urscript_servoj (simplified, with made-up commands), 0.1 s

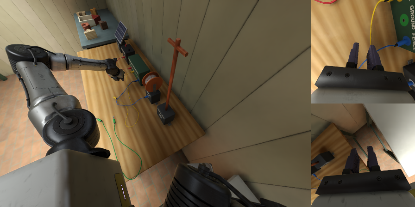R joints 121 10 -94 138 98 -94 150, 296 -30 337, 43 -21 -88, -44 -90 0, 23. L joints 73 113 -105 103 66 -44 62, 224 734 98, 21 33 -92, 85 -53 0, 23. Torso joints 504. Base. Head 63 57. Camera 192 62 680, 25 48 -84, 89 -45 0
right: servoj([2.1125, 0.1815, -1.6393, 2.4058, 1.7151, -1.6369, 2.6238])
right: rq_move(193)
left: servoj([1.2685, 1.9743, -1.8400, 1.7910, 1.1492, -0.7693, 1.0772])
left: rq_move(193)
set_torso([0.504])
set_base([0.000, 0.000, 0.0000])
set_head([1.0995, 1.0003])

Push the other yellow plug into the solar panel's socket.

left: servoj([1.2727, 1.9960, -1.8585, 1.8630, 1.0549, -0.8458, 1.3324])
set_base([0.000, 0.000, -0.0001])
